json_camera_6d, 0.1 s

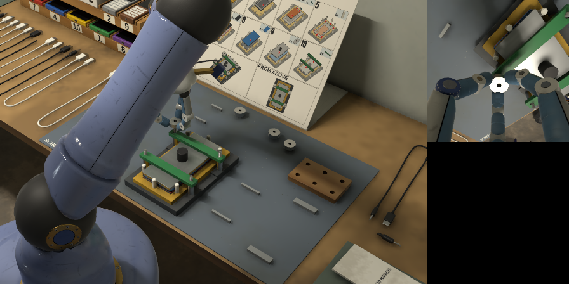R -78 -46 1256, 0 76 65, -40 60 -70, 19, tips 0 -16 146, 16 9 146, -15 9 146. Base. Camera 865, 2 -76 -65
{"arm": {"position": [-0.078, -0.046, 1.256], "rotation": [0.917, 0.259, -0.303, -0.399, 0.598, -0.695], "gripper": 0.019, "thumb": [0.000, -0.016, 0.146], "index": [0.016, 0.009, 0.146], "middle": [-0.015, 0.009, 0.146]}, "base": [0.000, 0.000, 0.000]}

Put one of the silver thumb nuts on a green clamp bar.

{"arm": {"position": [-0.079, -0.041, 1.260], "rotation": [0.917, 0.251, -0.311, -0.399, 0.602, -0.692], "gripper": 0.004, "thumb": [0.000, -0.006, 0.141], "index": [0.002, 0.000, 0.138], "middle": [-0.003, 0.003, 0.139]}, "base": [0.000, 0.000, 0.000]}
